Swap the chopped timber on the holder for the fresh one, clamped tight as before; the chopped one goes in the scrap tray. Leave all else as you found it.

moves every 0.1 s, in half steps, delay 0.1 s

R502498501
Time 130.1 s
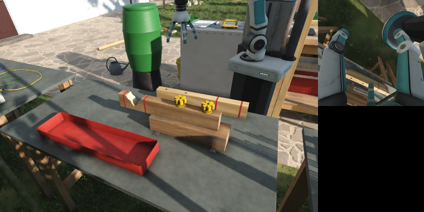C534 R524584556500600500573500432158t500410647i585472647m553573647r447573647l415472647e625513565

B502498501
B506494503
B513487507
R497502500 B520480510
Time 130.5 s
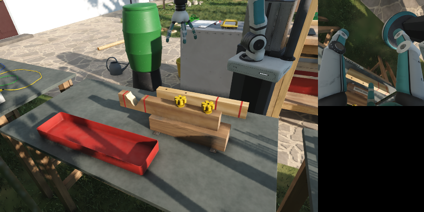C534 R522583555500600500574500432158t500410647i585472647m553573647r447573647l415472647e623513565

B527473514
B532468516
B537464519
B541460521
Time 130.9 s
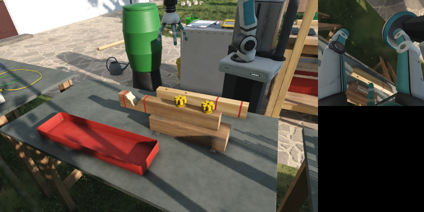C534 R506584549500600500577500436158t500410647i585472647m553573647r447573647l415472647e609513563

B545456523
B548454525
B550452526
B550451526
